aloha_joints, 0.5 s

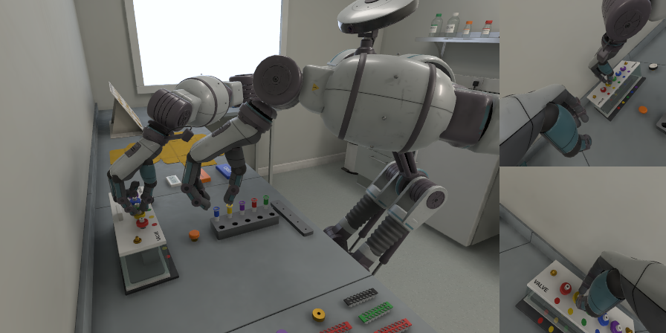R joints 115 -10 -85 52 61 -64 41, 874 345 154, 0 0 -100, 90 43 0, 0, tips 21 45 153, 25 71 154, 9 54 91. L joints 140 83 -103 110 78 -65 30, 684 489 246, 0 0 -100, -100 0 0, 26, tips 22 -35 153, 34 -81 155, 9 -81 155. Torso joints 429. Base. Camera 704 1021 544, -15 -90 -40, -99 16 1
[2.444, 1.445, -1.797, 1.928, 1.356, -1.134, 0.530, 0.22, 0.022, -0.035, 0.153, 0.034, -0.081, 0.155, 0.009, -0.081, 0.155, 2.006, -0.169, -1.476, 0.913, 1.061, -1.109, 0.721, 0.00, 0.021, 0.045, 0.153, 0.025, 0.071, 0.154, 0.009, 0.054, 0.091, 0.429, 0.000, 0.000, 0.000]

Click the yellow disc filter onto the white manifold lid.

[2.442, 1.441, -1.798, 1.920, 1.358, -1.130, 0.527, 0.22, 0.022, -0.035, 0.153, 0.034, -0.081, 0.155, 0.009, -0.081, 0.155, 1.984, -0.178, -1.479, 0.890, 1.052, -1.091, 0.713, 0.00, 0.023, 0.061, 0.148, 0.026, 0.058, 0.150, 0.009, 0.054, 0.084, 0.429, 0.000, 0.000, 0.000]
